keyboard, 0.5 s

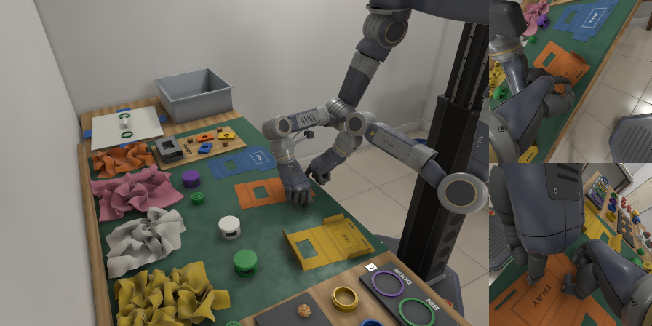R 119 704 822, -4 100 7, 45 8 -89, 15, tips 18 27 107, 17 70 109, 6 44 74, -10 40 66, -21 39 60. L 214 685 877, 15 99 1, 99 -15 -6, 0, tips 33 -78 95, 29 -113 120, 5 -40 64, -10 -37 59, -22 -38 54. Base. Camera 1523, -4 56 83, 100 6 0

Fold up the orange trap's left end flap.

R> r8 w2 x4 index 0 -4 -1 L> index 0 1 0
